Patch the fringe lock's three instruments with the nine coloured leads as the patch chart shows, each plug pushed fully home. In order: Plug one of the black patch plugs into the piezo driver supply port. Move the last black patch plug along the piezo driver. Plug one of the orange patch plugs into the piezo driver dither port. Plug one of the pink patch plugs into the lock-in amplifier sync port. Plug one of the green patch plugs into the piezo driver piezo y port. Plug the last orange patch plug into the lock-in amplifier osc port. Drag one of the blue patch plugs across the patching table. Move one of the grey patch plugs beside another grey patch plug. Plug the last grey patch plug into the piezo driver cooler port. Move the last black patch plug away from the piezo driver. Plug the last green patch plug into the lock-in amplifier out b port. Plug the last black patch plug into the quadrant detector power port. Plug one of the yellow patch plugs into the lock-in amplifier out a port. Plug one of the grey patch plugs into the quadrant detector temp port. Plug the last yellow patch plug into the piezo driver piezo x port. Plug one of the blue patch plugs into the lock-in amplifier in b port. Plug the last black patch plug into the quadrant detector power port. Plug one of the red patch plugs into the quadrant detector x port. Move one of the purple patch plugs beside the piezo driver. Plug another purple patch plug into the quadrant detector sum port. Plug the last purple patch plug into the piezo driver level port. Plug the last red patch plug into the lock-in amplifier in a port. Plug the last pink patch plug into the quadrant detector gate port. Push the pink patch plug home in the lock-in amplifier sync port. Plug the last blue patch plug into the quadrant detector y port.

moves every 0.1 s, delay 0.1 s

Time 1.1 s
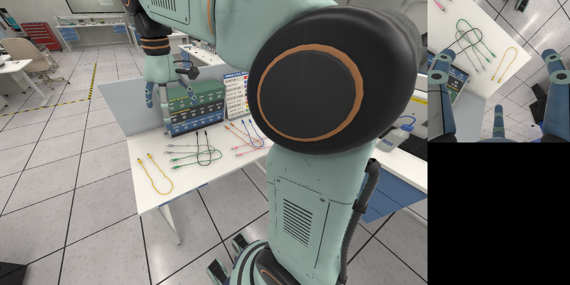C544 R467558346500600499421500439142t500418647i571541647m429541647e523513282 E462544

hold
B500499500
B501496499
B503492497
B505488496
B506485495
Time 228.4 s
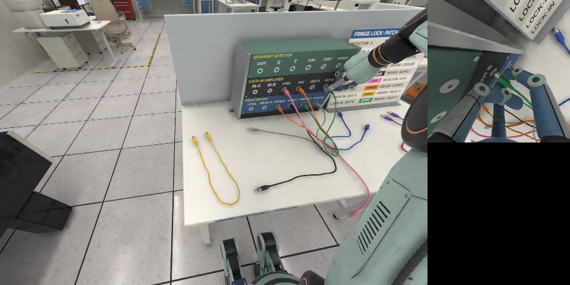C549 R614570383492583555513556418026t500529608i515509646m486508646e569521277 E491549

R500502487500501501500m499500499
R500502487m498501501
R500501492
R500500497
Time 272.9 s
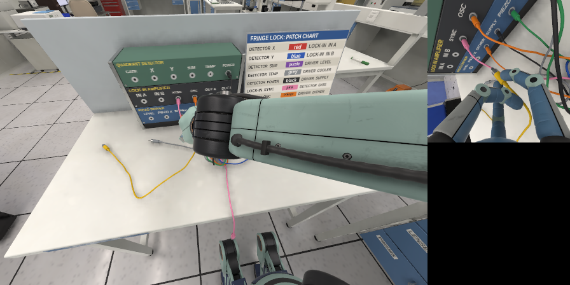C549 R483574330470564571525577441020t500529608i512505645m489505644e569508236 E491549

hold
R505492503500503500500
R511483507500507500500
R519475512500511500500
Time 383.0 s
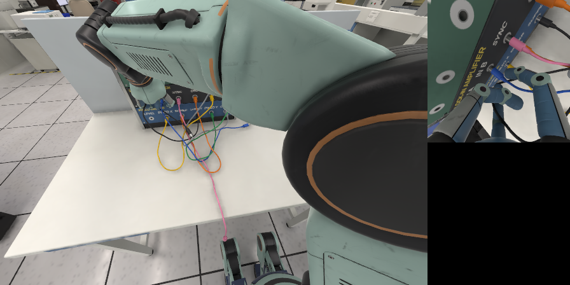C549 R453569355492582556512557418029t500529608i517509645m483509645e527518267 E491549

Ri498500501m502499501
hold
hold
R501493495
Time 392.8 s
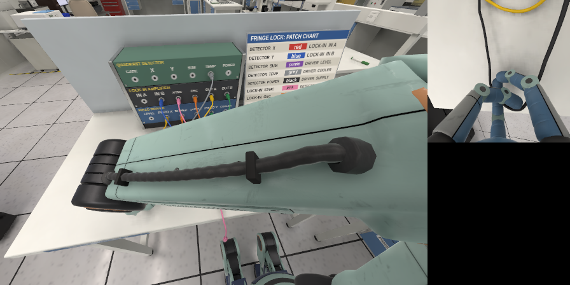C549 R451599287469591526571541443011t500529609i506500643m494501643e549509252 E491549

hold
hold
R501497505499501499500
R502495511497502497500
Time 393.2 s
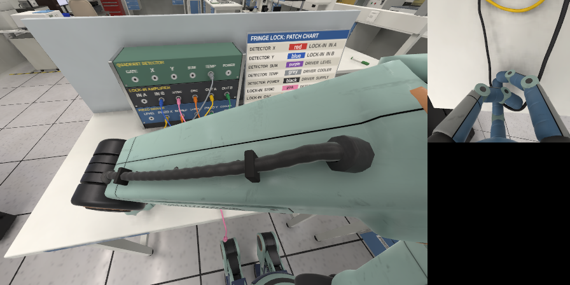C549 R451598288469592525571540442011t500529609i506500643m494501643e549509252 E491549

R502494513497502496500
R502495512497501497500
R502497507
hold
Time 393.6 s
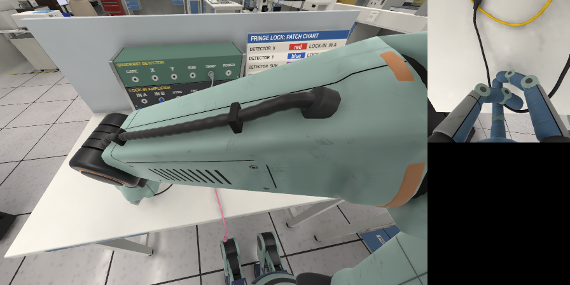C549 R452596293473594522572534439012t500529608i506500643m494501643e547509253 E491549

hold
hold
Rt500495505i508508504m492507504
Rt500484521i508507501m492507501
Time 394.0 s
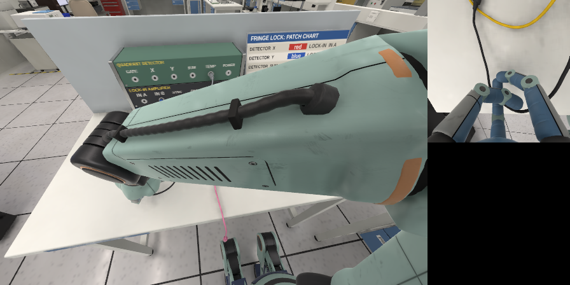C549 R452596293473594522572534439012t500528609i507501644m494502643e547509253 E491549

Rt500481526i508507501m492507501
Rt500488511i509506500m491506500
Rt500489504i511507501m489507501
Rt500488504i512507502m488507502
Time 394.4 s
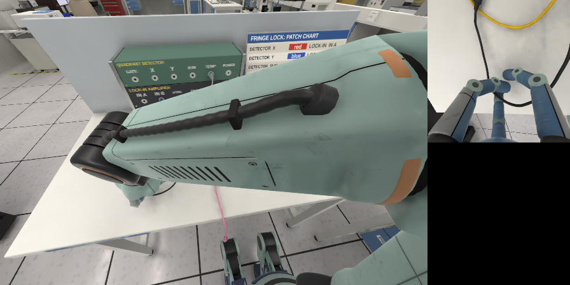C549 R452596293473594522572534439020t500510628i519511645m481511645e547509253 E491549

Rt500488505i512507502m487507502
Rt500487505i513507501m487507501
Rt500487504i511507501m489506501
Rt500486505i508505500
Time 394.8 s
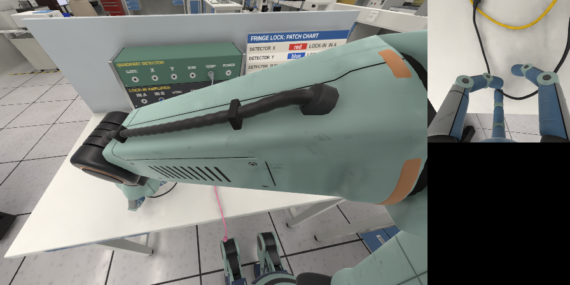C549 R452596293473594522572534439036t500495635i532518647m468518647e547509253 E491549

Rt500485505
Rt500484504m498501500
Rt500484505
R499495502t500482507
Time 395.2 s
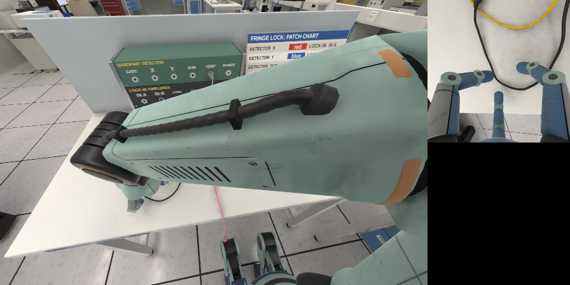C549 R452596293473594522572534439054t500477641i536521647m465520647e547509253 E491549

R499486504500501499500
R498478507501503500500
R497474510502505501500
R495473511504507503500
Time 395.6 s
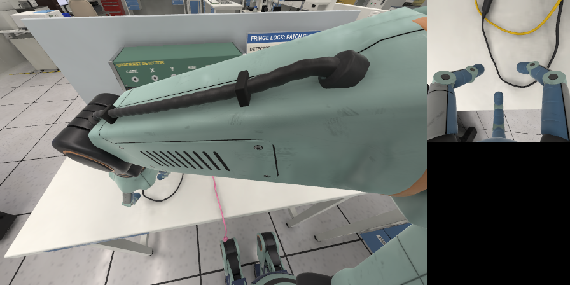C549 R451588296474594524569535437063t500464647i536521647m464520647e547509253 E491549

R492473512506509505500
R492475512506509506500
R493479511505508505500
R494485508504506504500
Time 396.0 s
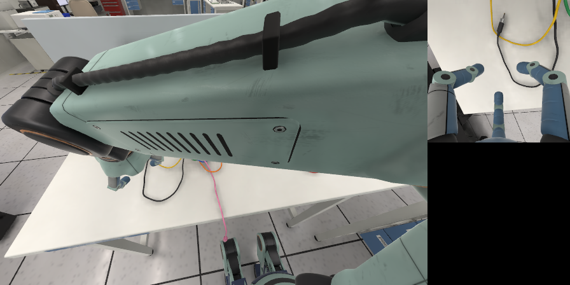C549 R448577301471589535558545432063t500464647i536521647m464520647e548509252 E491549

R497493504502503502500
hold
R500500500
hold
Rt500515501i489494501m511494501
Rt500516500i491495502m509495502
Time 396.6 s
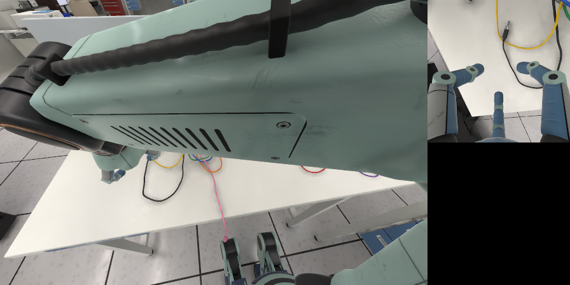C549 R447575302471588537555547431063t500464647i536521647m464520647e548509252 E491549

Rt500525492i491494501m510494501
Rt500530483i489493500m511493500
Rt500528481i488493499m512493498
Rt500522483i489494498
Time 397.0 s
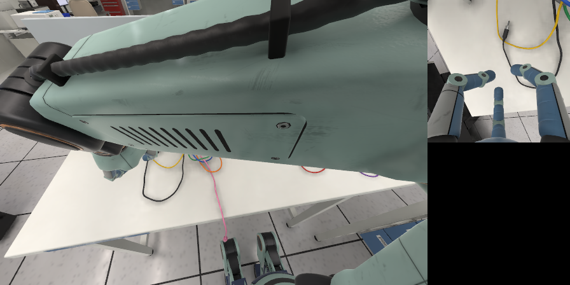C549 R447575302471588537555547431022t500496637i524513648m477513648e548509252 E491549

Rt500518485
Rt500515486
Rt500514484
Rt500511483
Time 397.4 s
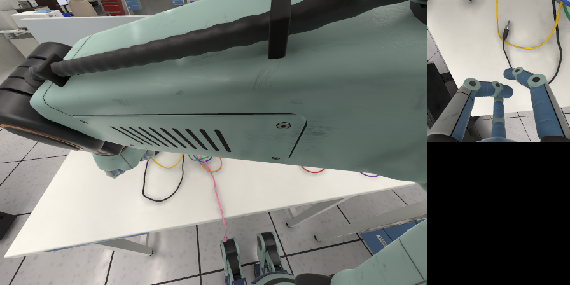C549 R447575302470588537555547431021t500519618i515509646m484509647e548509252 E491549

Rm501500500
Rt500503492
hold
hold
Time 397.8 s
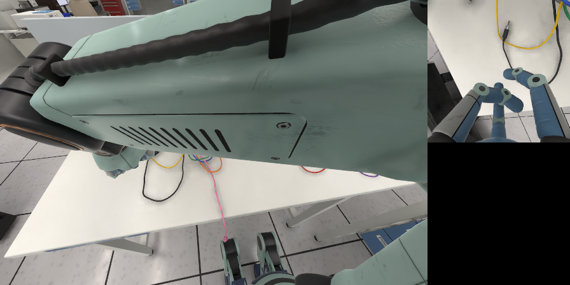C549 R447575302471588537555547431026t500528602i515509646m485509647e548509252 E491549

R501500500 B500501500
R503500500t500500501 B500503500
R504500501 B500504500
R505500501 B500505500
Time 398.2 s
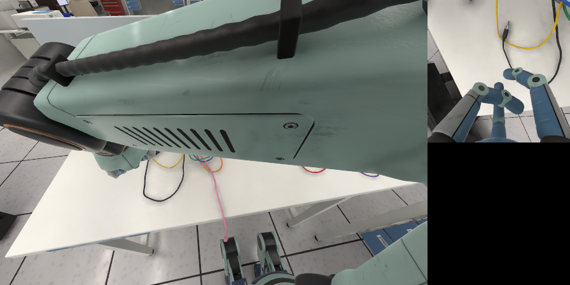C549 R448575302470588537555548431026t500528602i515509646m485509647e549509252 E491549

R507500501 B500506500
R508500501 B500508500
R508501501 B500509500
R509500502 B500510500
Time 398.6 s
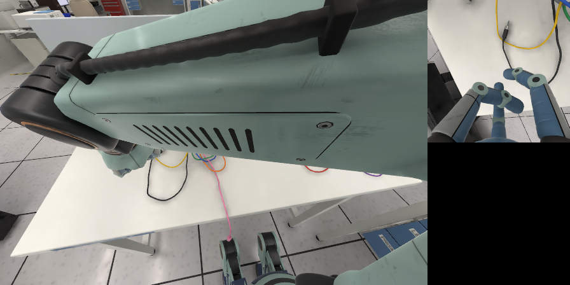C549 R452575303470588537555548431026t500528603i515509646m485509647e552509251 E491549

R511500502 B500511500
R512500502 B500512500
R513500502 B500512500
R514500502 B500513500
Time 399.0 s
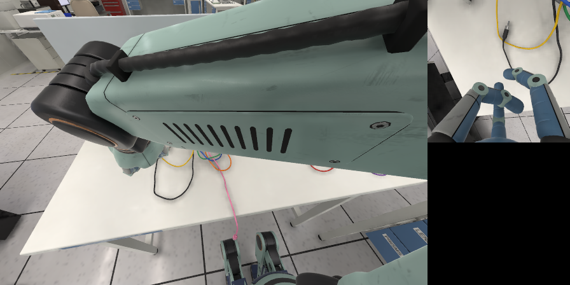C549 R457575304470588537555548431026t500528603i515509646m485509647e556509249 E491549

R514500502 B500514500
R514500502 B500515500
R515500502 B500516500
R516499502 B500516500
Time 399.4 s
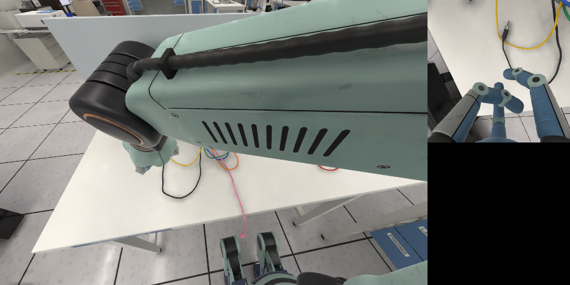C549 R463575305470588537555548431026t500528603i515509646m485509647e561508247 E491549

R516500502 B500516500
R517500503 B500517500
R517500503 B500517500
R517500503 B500517500
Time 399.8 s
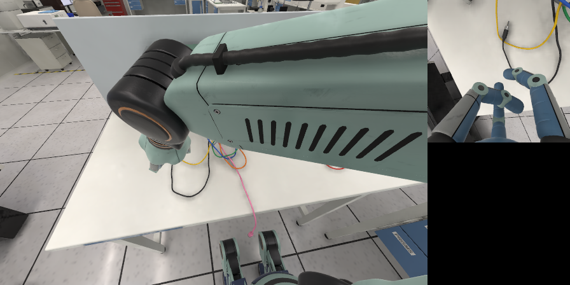C549 R470575306470588537555548431026t500528603i515509646m485509647e566508243 E491549

R517500502 B500517500
R517500502 B500517500
R515500502 B500516500
R516500503 B500516500
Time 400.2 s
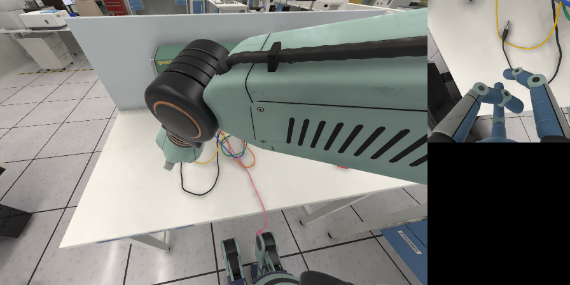C549 R477575307470588537555548431026t500528603i515509646m485509647e570509239 E491549

R515501503 B500515500
R515500502 B500515500
R515500502 B500514500
R513500502 B500514500
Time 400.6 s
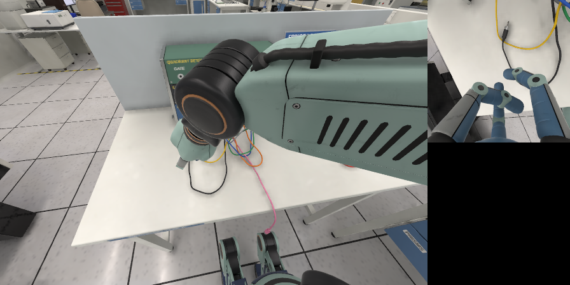C549 R484575308470588537555548431026t500528603i515509646m485509647e573509234 E491549

R512500502 B500513500
R511500502 B500511500
R511499502 B500510500
R510500501 B500510500
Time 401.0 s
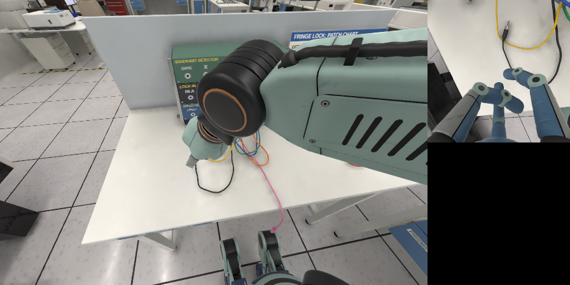C549 R489575309470588537555548431026t500528603i515509646m485509647e574509230 E491549

R508501501 B500509500
R507500501 B500507500
R506499501 B500505500
R505499501 B500505500
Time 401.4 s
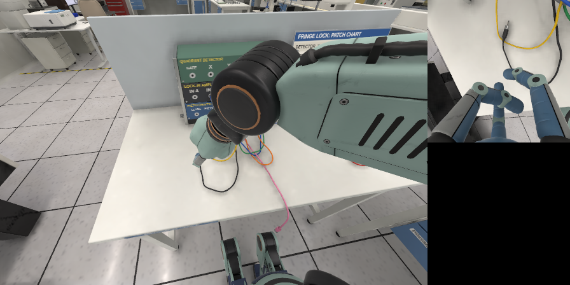C549 R492575309470588537555548431026t500528603i515509646m485509647e575509228 E491549

R503500501
R502501500 B500502500
R502500500
hold
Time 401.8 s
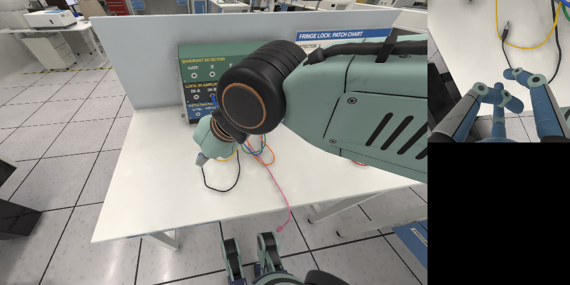C549 R493575309470588537555548431026t500528603i515509646m485509647e575509227 E491549

hold
hold
R500502500497507501500
R501504500493515501500
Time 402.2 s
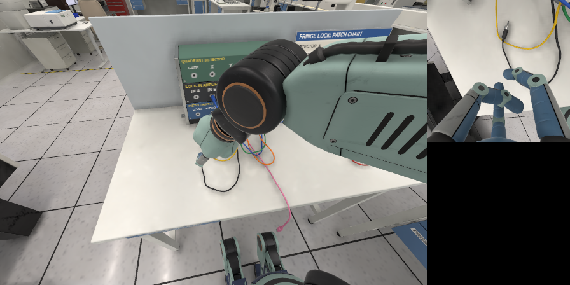C549 R493576309471589537552547428026t500528603i515509646m485509647e575509227 E491549

R501505501489522501500
R502506501487528501500
R501508501487532501500
R501508501488534500500
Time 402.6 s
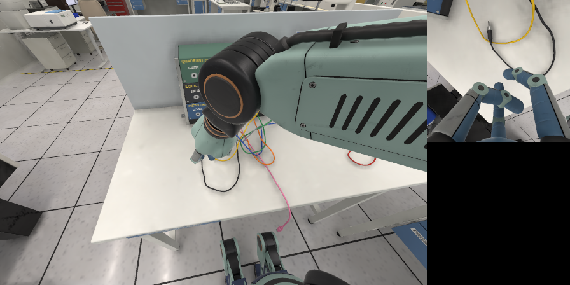C549 R494579309485595528511530405026t500528603i515509646m485509647e569508233 E491549

R502508501490534499500
R502508501492535498500
R502509501493536498500
R501509501494536497500
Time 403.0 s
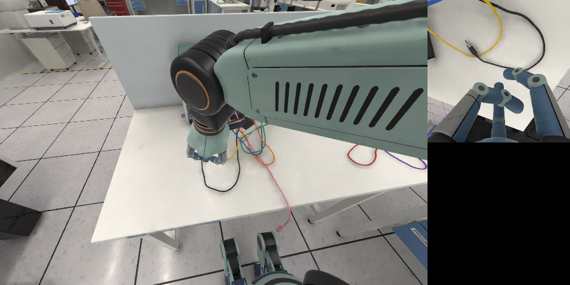C549 R496582309499598522468520407026t500528603i515509646m485509647e562508241 E491549

R501508501496536496500
R502508501498536495500
R502509501500536494500
R501510501501535494500
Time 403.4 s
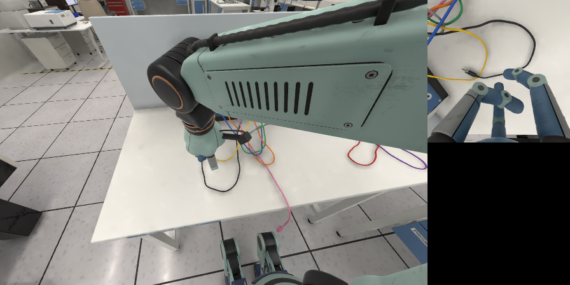C549 R497586309516598514426521437026t500528603i515509646m485509647e554508248 E491549

R501518501502532494500
R501526501503527495500
R501527500502516497500
R501523500501506499500
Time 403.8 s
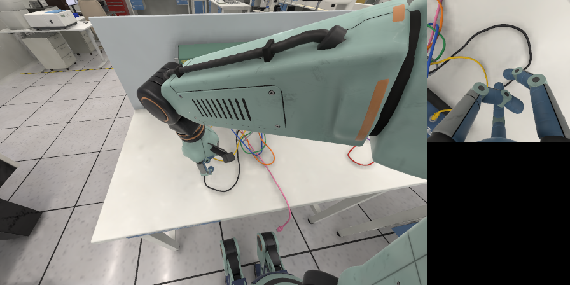C549 R498595310528596509409529470026t500528603i515509646m485509647e547510254 E491549

R501514500
R500505500
hold
hold
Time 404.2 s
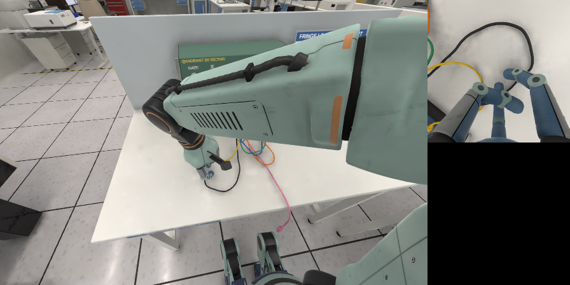C549 R498599310528596509409529471026t500528603i515509646m485509647e546510254 E491549

R500503500
R499506500
R499505500500499499500
hold
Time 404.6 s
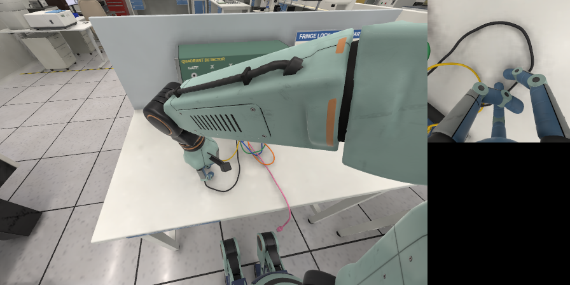C549 R498600310528595509409530470026t500528603i515509646m485509647e545510255 E491549

R500501500500500500500
hold
hold
Ri500500501
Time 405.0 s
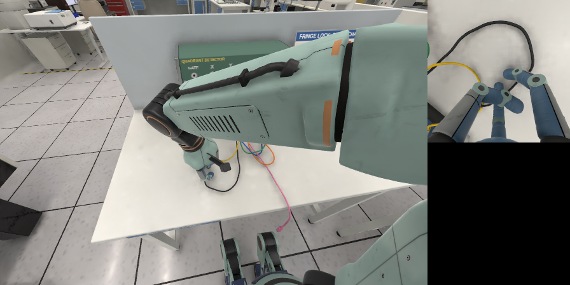C549 R497601310528596509409530470025t500528603i514508647m485508647e545510255 E491549

R500502500
Ri500500502m499500501
Ri501501502m499501501
Ri502502502
Ri503503501m500502501
R500502500i504504501m500503501
R493502498i505505501
R486502495
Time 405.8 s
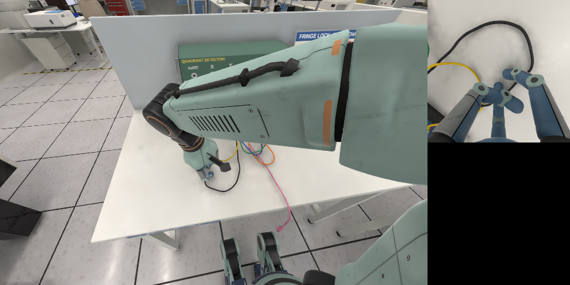C549 R497600309528595509409530470025t500528603i515508647m485508647e545510255 E491549

R482501494
R481501494
R480502494i498499500m499500500
R480502493i496499500m498500500
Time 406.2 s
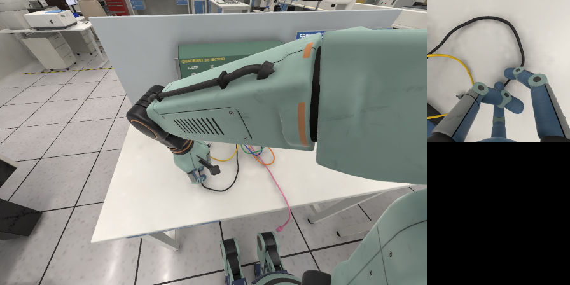C549 R490600307529595509409530470027t500528603i517509647m486509647e540511258 E491549

R480501493i495499500m497500499
R481501494i496500501m497502500
R480501494i498501501m498503500
R480501493i502503501m501502501
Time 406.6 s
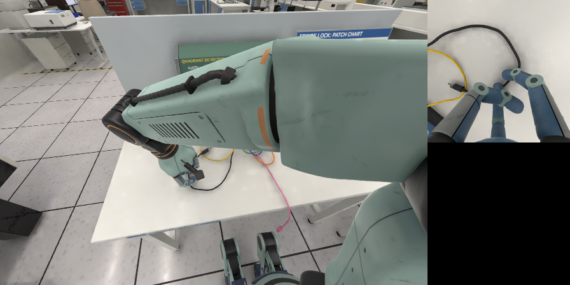C549 R481601304529595509409530470024t500528603i511507646m483508646e535513260 E491549

R480501493i506505501m503502501
R481502494i509506501
R481502494i509506500m503503501
R483501494i510507501
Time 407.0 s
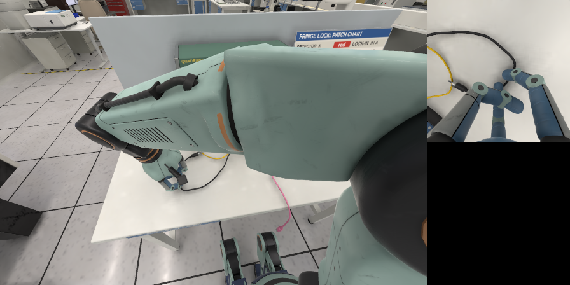C549 R473601302529595509409530470024t500528603i514508646m487507646e530515261 E491549

R489501496i509506502m499505503
Ri507504504m494504503
Ri501501503m489504503
hold
